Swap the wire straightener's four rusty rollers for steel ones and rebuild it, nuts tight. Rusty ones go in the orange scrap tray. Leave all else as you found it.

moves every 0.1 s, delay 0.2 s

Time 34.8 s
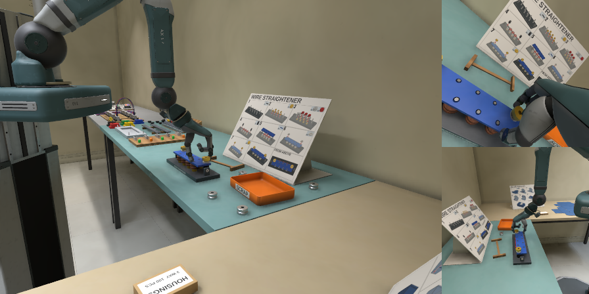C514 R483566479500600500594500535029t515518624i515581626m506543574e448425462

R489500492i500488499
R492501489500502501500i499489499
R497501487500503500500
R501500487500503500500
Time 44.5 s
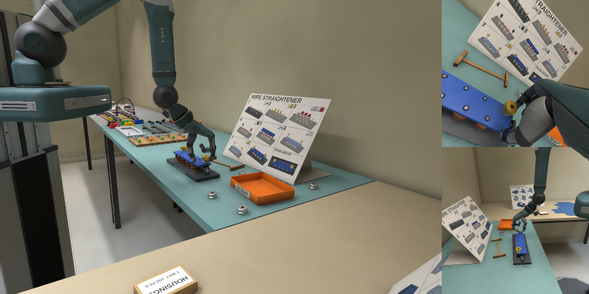C514 R486565475500600500595500530027t515518624i514577625m506543574e449425459

R491500507500497500500i501493500
R489500505
R487500502500499501500i501491499
R487500498i501490499
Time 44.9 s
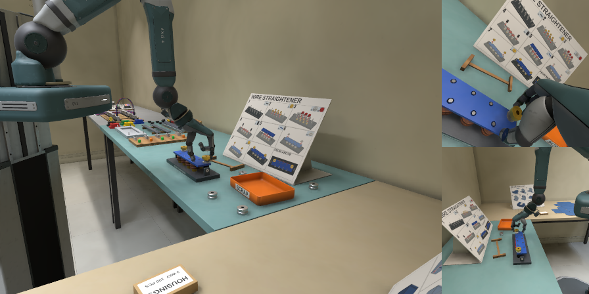C514 R485565479501600500594500534028t515518624i515579626m506543574e448425462

R489500494i500491499
R493500491500501500500
R496500490500502500500
R498500491500502500500i499502500
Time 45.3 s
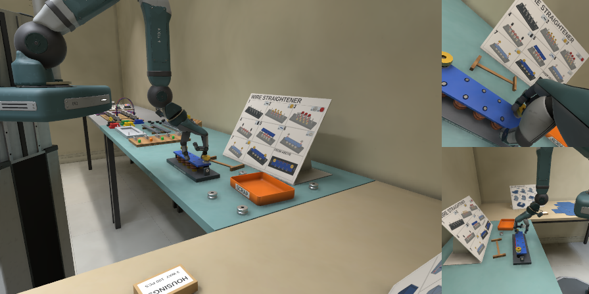C514 R480565479500600500594500535023t515518624i516570625m506543574e447424463

R500500491500503500500i499505500
R503501490500503500500i499506500
R506501491500503500500i498508500
R509501493500503500500i498509501
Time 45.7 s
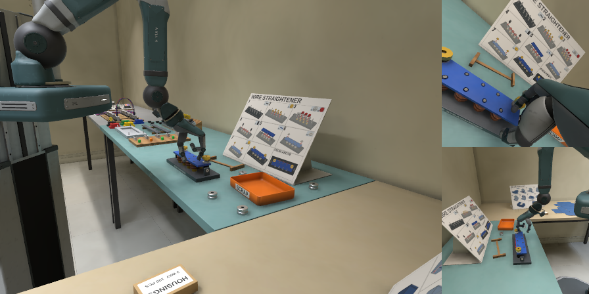C514 R478565475500600500595500533022t515519624i516567624m506543574e448424461

R511501495i498510501
R512501498i499512502
R513501502i499513501
R514501504i500510501
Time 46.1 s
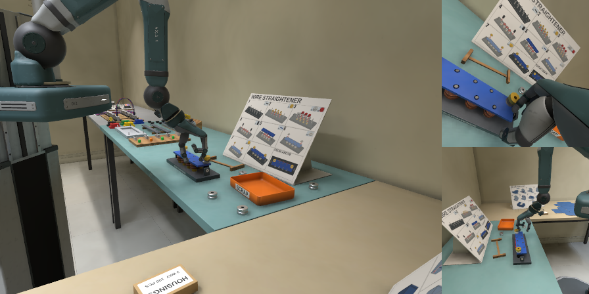C514 R481565472500600500596500529022t515519624i515568624m506543574e448424458

R514499503500501501500i501504500
R514498505500500500500t500501500i501497500
R511497514500497500500
R506497518500496500500i501495500
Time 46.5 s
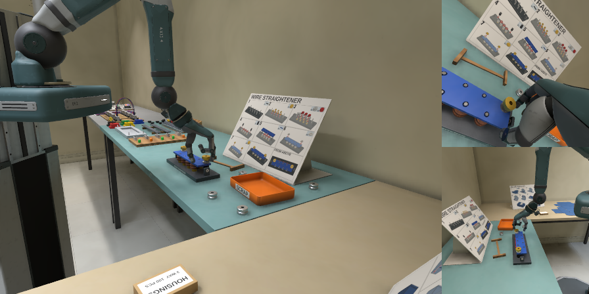C514 R486565473500600500596500528029t515519624i514582626m506543574e449425458

R502498511i500495500
Rt500503500i500496500
Rt500501500
R500500500t500503500i500496500
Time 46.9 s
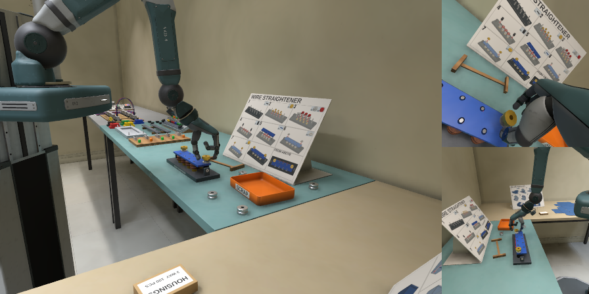C514 R490564478500600500595500532025t515519624i515576625m506543574e448424460

Rt500503500i500495500
R500500500i500495500
Rt500503500i500495500
Rt500503500i500494500
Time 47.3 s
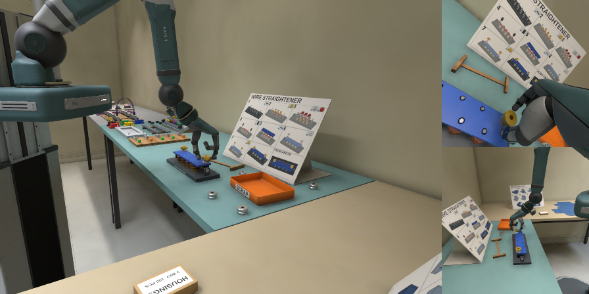C514 R489564478500600500595500532020t515522624i515572625m506543574e448424460

Rt500503500i500494500
Rt500503500i500494500
Rt500501500i500499499
Rt500503500i501495499
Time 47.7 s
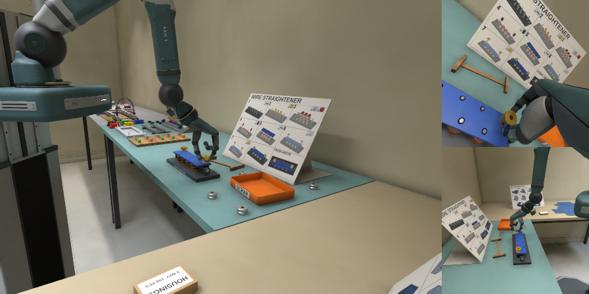C514 R490564478500600500595500532014t515525624i515566626m506543574e448425460

Rt500507499i501492498m500500497
Ri501491498
R500498500t500508498i501490497m500500497
R500495500m500500497
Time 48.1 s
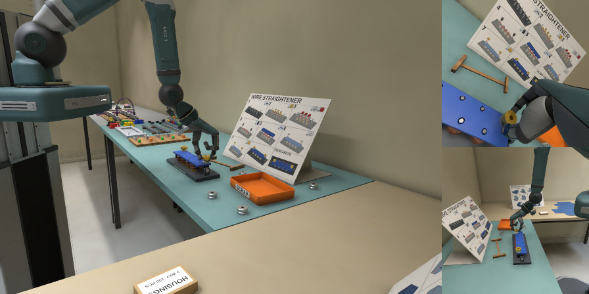C514 R490564478500600500595500532013t515526624i515564626m506543573e448425460

R499492500i501491498m500500497
R499489500m500500497
R500490500
Rm500500497
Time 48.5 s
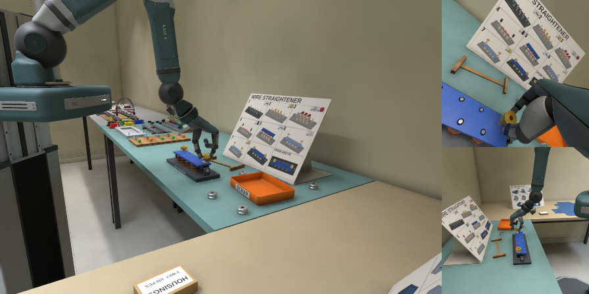C514 R489562478500600500595500532012t515526624i515563625m507544569e447423460

hold
hold
R501499492500502500500m500501497
R501499482500504500500
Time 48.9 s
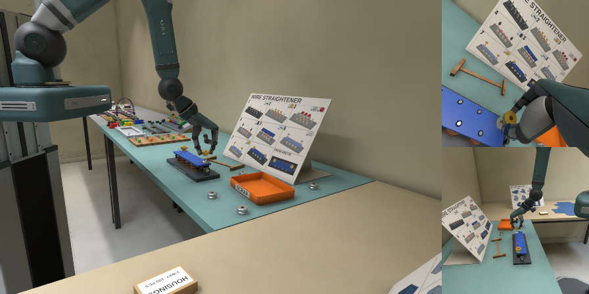C514 R489560478500600500595500532012t515526624i515563626m507544566e445421459

R501500470500507500500
R502501461500510500500
R503504456500512500500
R503510455500511500500
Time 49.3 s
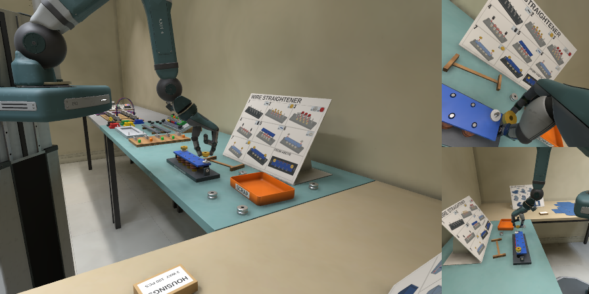C514 R490559471500600500597500526013t515526624i515563626m507545563e446420456

R502520462499509500500
R502527472500507500500
R501531483500504500500
R500530491500502500500
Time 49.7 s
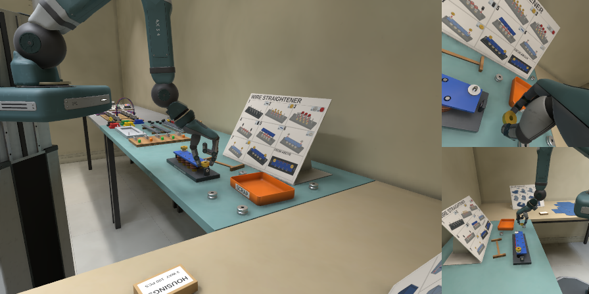C514 R490564454500600500599500511013t515526624i515563626m507545563e451424446

R499524496
R500516498t500506499i501494498
R500508499t500502500i500498500
Rt500499500i500501500
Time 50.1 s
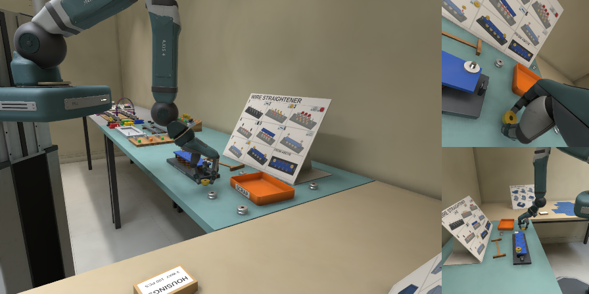C514 R490575450500600500600500506013t515526624i515563626m507545563e459435444

Rt500497500i500503500
Rt500495500i500505500
Ri500504500
Rt500499500i500505500m500499504
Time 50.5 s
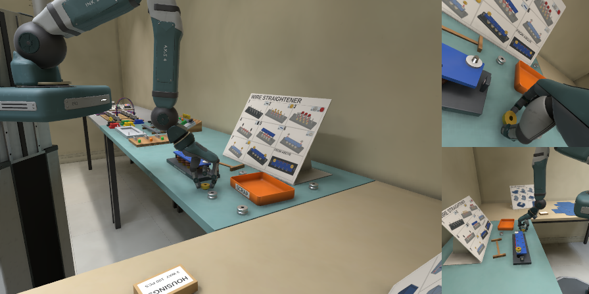C514 R490578450500600500600500506016t515524624i515565626m507545563e460437444

R500499500t500498500i500506500m500500506
R500491500t500497500i500506500m500500506
R500481500m500500506
R500470500m500499505
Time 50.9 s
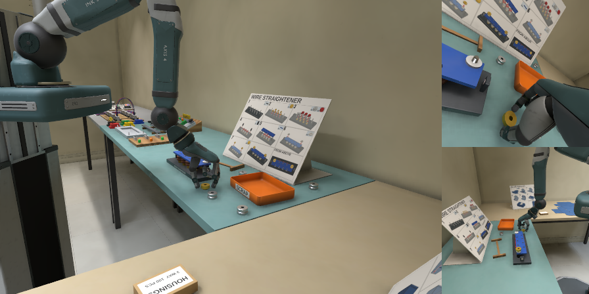C514 R490578450500600500600500506021t515521624i515571626m507544566e460437444

R499464501
R496466510500497500500m499500502
R492473521500494500500
R487485535500490500500m500500501
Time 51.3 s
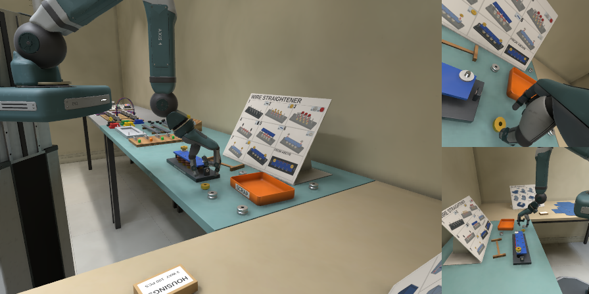C514 R490567450500600500600500506026t515519624i515575626m507543573e453426444

R482495546500486500500
R480500552500485500500
R480500553500485500500
R479500554500485500500
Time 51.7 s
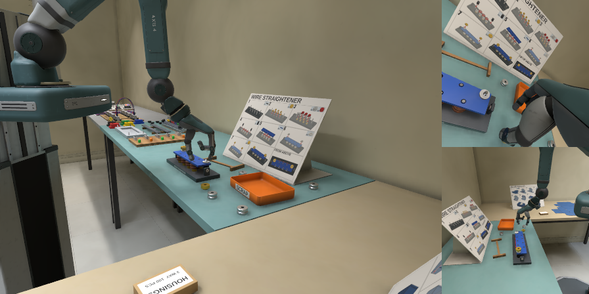C514 R485559463500600499598500520026t515518624i515575626m506543574e446419451

R479500554501484500500
R479501554501485500500
R479501554500485501500
R479500554500485501500
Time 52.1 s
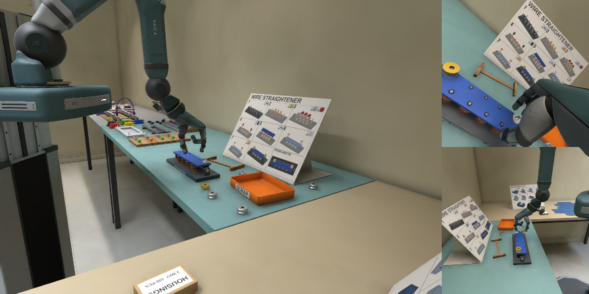C514 R478559485501600499591500542026t515518624i515575626m506543574e442419465

R479500553501486500500
R480503548501488500500
R483506540501490500500
R490512524501494500500
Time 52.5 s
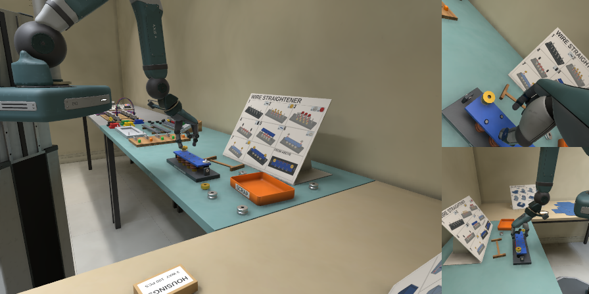C514 R471559504500600499581501559026t515518624i515575626m506543574e435420476

R496517509
R498512502
R499504501
R499500500500500500500
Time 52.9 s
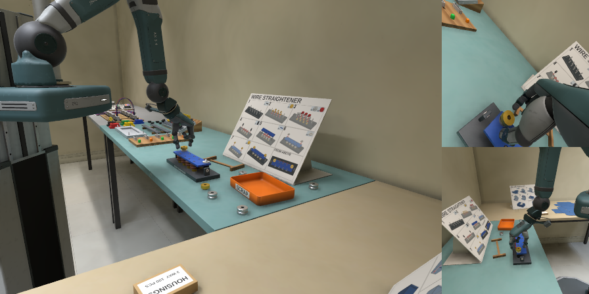C514 R466564517500600500573500568026t515518624i515575626m506543574e435425484

R500500500
R500500500
R496500498
R491501495500499500500
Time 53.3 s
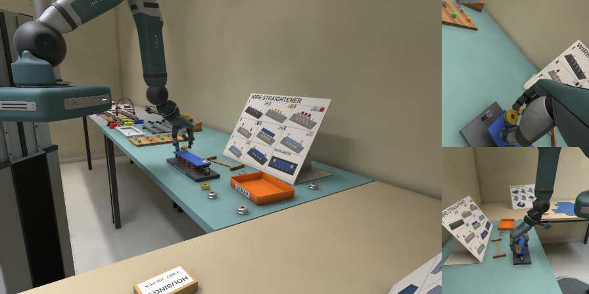C514 R465565517500600500573500568026t515518624i515575626m506543574e435426485

R489501496
R488500499500498500500
R488500499500498500500i500497499
R488500497500498500500i501495499
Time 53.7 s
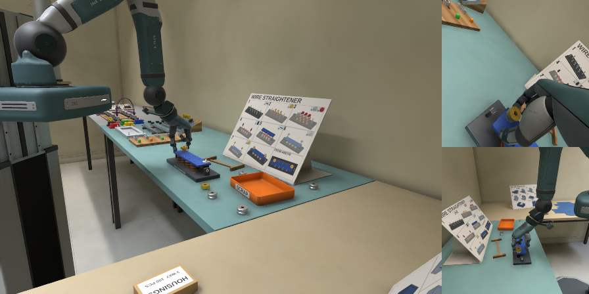C514 R463566516500600500573500568027t515518624i515576626m506543574e435426485

R488500494i501492499
R490500492i501490499
R493500490i500490499
R497500489500502501500i499491499
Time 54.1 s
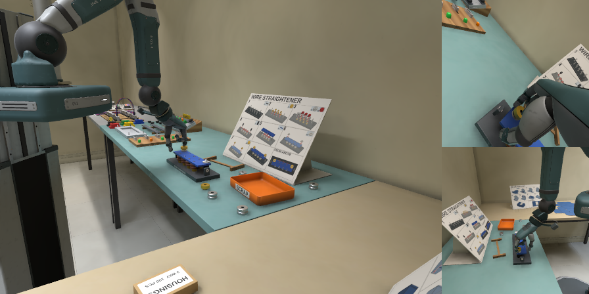C514 R459566516501600500571499570029t515518624i515581626m506543574e433425486

R501501488500503501500i499494499
R504501488500503500500
R507501490500503500500i499501500
R508500493i499503501
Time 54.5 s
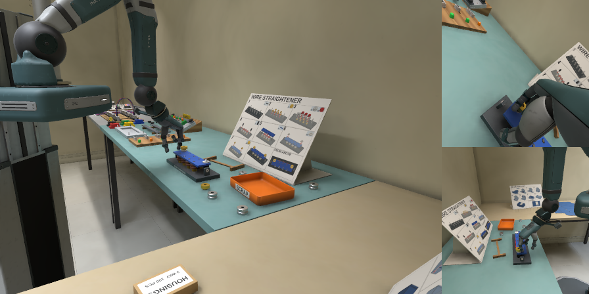C514 R456566512500600500572500569023t515518624i516570625m506543574e434425485

R510500496500502500500i498505501
R512501498500503500500i498507501
R513501501i498509501
R512501505i499511501
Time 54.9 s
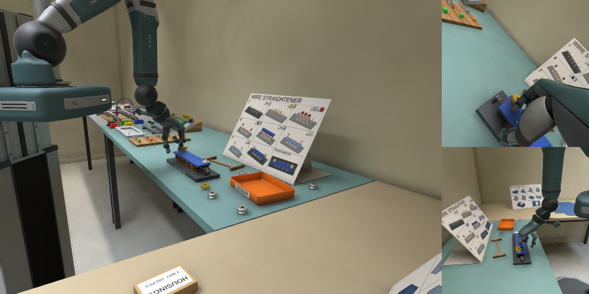C514 R458565509500600500574500567022t515518624i516567624m506543574e435425483

R510501508i499513501
R509501511i499514501
R505500513500498500500i500514501
R500500513i501509501
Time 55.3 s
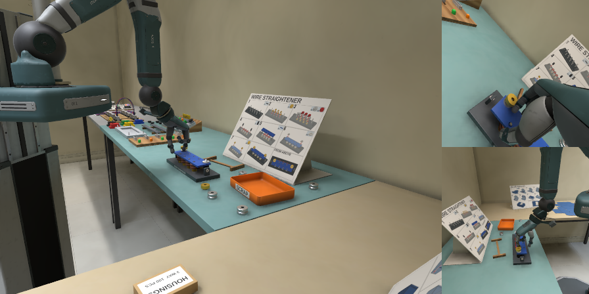C514 R462566510500600500576500565023t515518624i515569624m507543574e436425483

R497499511500497500500
R494500509500497500500i501498500
R492500507500497500500i500494500
R491500503500497500500i500493500
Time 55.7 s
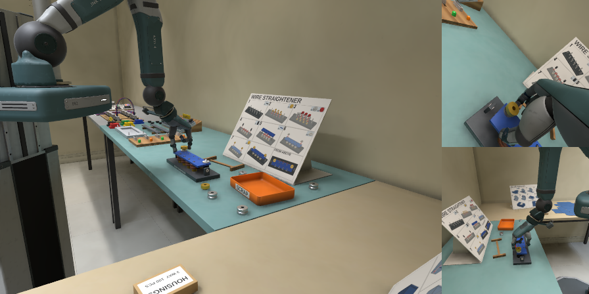C514 R463566514500600500574500567030t515518624i515583626m506543574e435426484

R490500500i500493500
R489500497i501493499
R490500494i501491499
R491500491i501490499
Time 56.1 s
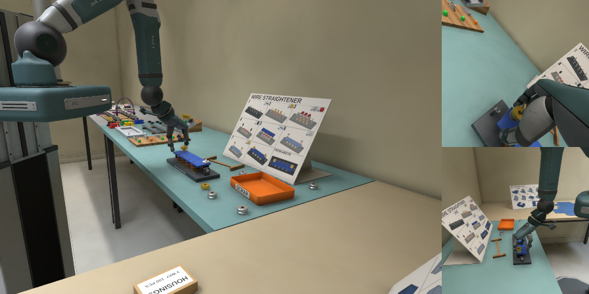C514 R460566516500600500572500570029t515518624i514581626m506543574e434426486

R494500489i500489499
R498500488500501500500i499491499
R502500488500503500500
R505500489
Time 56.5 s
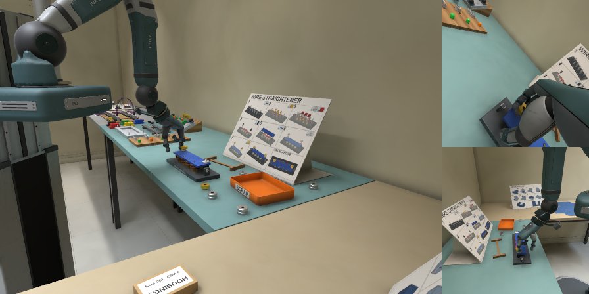C514 R456566514500600500571500570026t515518624i517574625m506543574e433425486

R507500491500503500500i498502500
R509501493500503500500i498504500
R511501496500503501500i498506501
R512501499500503501500i499508501
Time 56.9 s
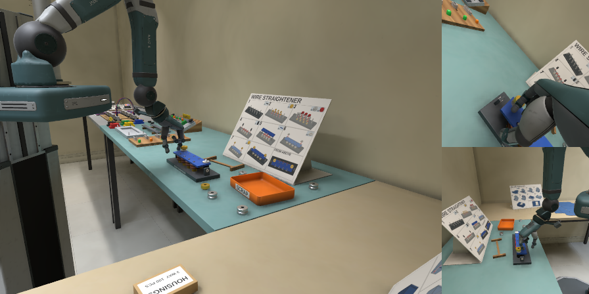C514 R457565510501600500573500568022t515518624i516567624m506543574e435425484

R512501503i499510501
R512501506i499512501
R510501509i499514502
R508501512500499500500i499516502
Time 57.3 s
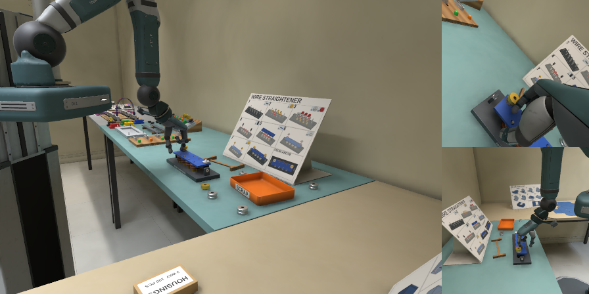C514 R460565509500600500576500565021t515518624i515566624m507543574e436425483

R504500514500498500500i500515501
R499500513499497500500
R496500510500497500500i502503500
R493500508500497500500i501495500
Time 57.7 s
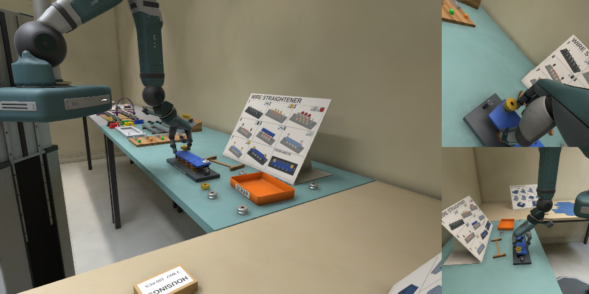C514 R464566513500600500575500566029t515518624i513581626m507543574e436426483

R492500505500497500500i500492500
R491499502
R489500499500498500500i500494500
R489500496i501492500
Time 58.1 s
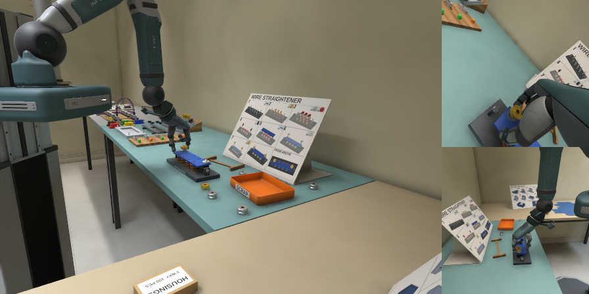C514 R461566516500600500572500569029t515518624i515581626m506543574e434426485

R490500493i501491499
R492500490i500489499
R495500488500501500500i500489499
R499500488500502500500i499492499
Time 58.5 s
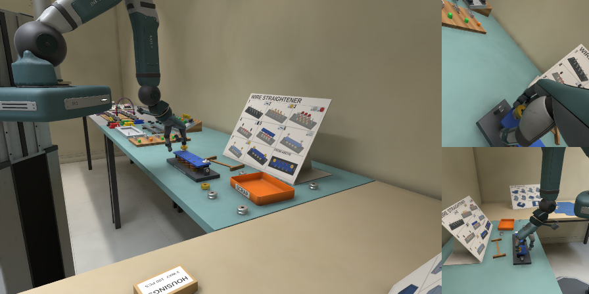C514 R458565516500600500571500571029t515518624i516581626m506543574e433425486

R503500488500503500500
R506500490500504500500i499500499
R508500493i499502500
R509501494500503500500i498505501
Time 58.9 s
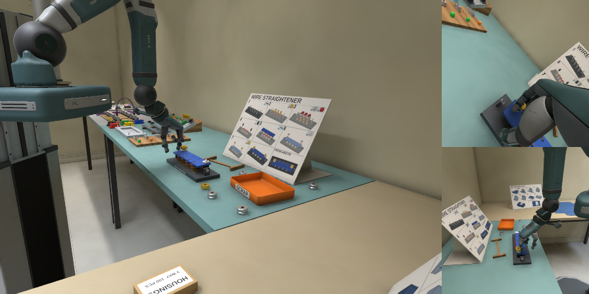C514 R456565511500600500572500569023t515518624i516568625m506543574e434425485

R507501496i498507501
Ri498509501
Ri499509501
Ri499510501
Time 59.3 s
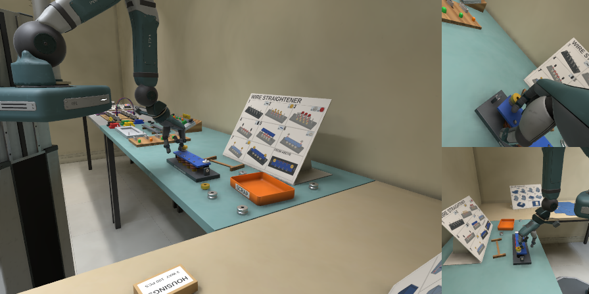C514 R458565509500600500574500567022t515518624i515568624m506543574e435425483

R504501501i499511501
R508501502500501500500i499512501
R512502503500502500500i499513501
R514502506i499514501
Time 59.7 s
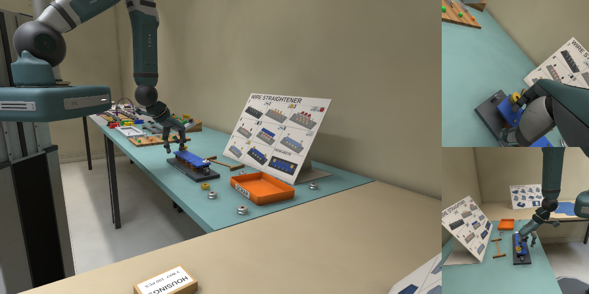C514 R458565509501600500575500567023t515518624i515569625m507543574e435425483

R513501509i499516501
R509501511i500513500
R504500510500499500500i501506500
R501500509500498500500i501496500
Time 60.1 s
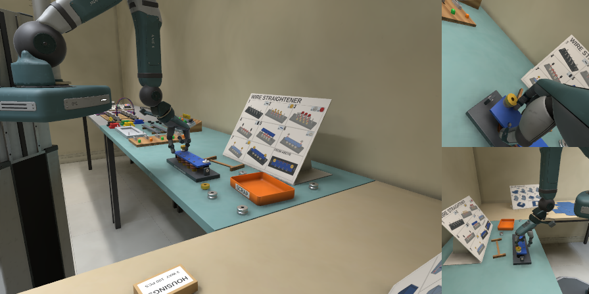C514 R463566510501600500576500565028t515518624i513579626m507543574e436425483

R499500510500498500500i501491500
R496500509500498500500
R493499507500497500500i500495500
R491499504i500496500
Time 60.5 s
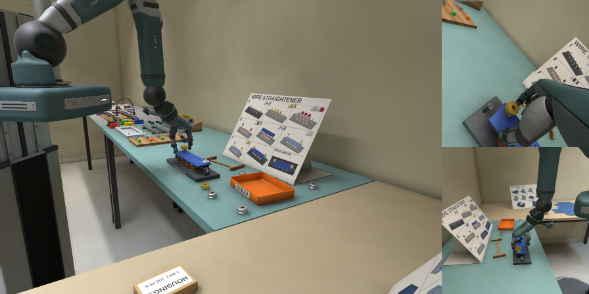C514 R464566514500600500574500567029t515518624i515580626m506543574e436426484

R490499501500498500500
R489500498500498500500i501494499
R488500496i501493499
R490500493i501491499
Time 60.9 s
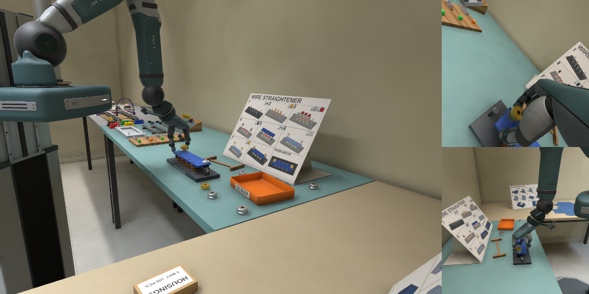C514 R461566516500600500572500569028t515518624i514580626m506543574e434426485

R492500490i501490499
R496500488500501501500i500489499
R500500487500502501500i499490499
R503500488500503500500i499496500
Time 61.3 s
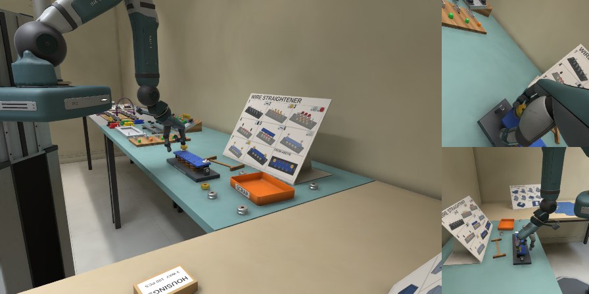C514 R457566515501600500571500571028t515518624i517578626m506543574e433425486

R506501489500503500500i498501500
R509501492500503500500i498504500
R510501494500503501500i498507500
R512502497500503501500i498509501
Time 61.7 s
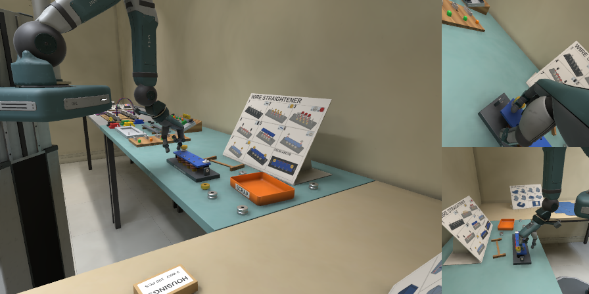C514 R457565511501600500573499568022t515518624i516566625m506543574e434425484

R513502501i498511502
R513502504500501500500i498514502
R512501508i498516502
R509501511i499517501
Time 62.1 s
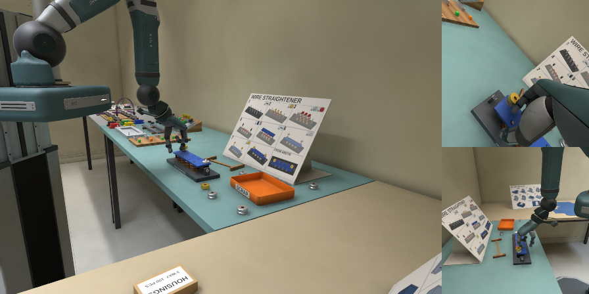C514 R460565509500600500575500566021t515518624i515564624m507543574e436425483

R505501512500499500500i500513500
R500500510499498500500i501506500
R498499509500497500500i501497500
R495499508500497500500i501492500
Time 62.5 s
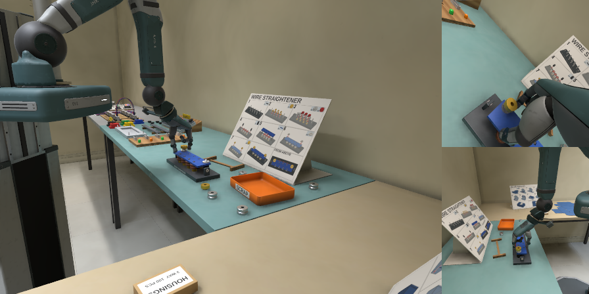C514 R464566513500600500575500566029t515518624i514582625m507543574e436426483

R493500507
R491500504500498500500i500495500
R490500501500498500500i500495500
R489500498
